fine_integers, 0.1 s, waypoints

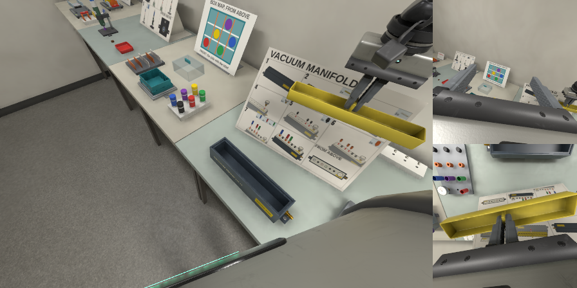R 294 -391 287, 0 0 -100, 81 58 0, 5. L 427 89 612, 75 -66 -7, -66 -74 -13, 110. Base. Head -18 54. Camera 109 -23 538, 56 -18 -81, -31 -95 0
29362,-39085,28705,14320,27931,-36,507,42673,8871,61174,18640,-8411,18230,11000,0,0,0,-3138,9432

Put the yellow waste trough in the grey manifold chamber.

30591,-34974,25405,14763,27716,90,44,42687,8873,61168,18633,-8414,18228,11000,1,3,2,-3132,9428
